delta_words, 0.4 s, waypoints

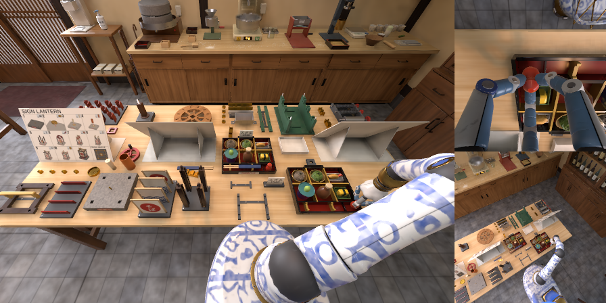R 580 745 324, 0 100 -1, -87 0 50, 16, tips 0 -16 145, 15 8 146, -14 8 146. Base. Camera 826, 0 77 63, 100 0 0

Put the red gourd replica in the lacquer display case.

R right 1 down 26 tipaway 0 close 15t500510496i487491492m512493493 B500500500
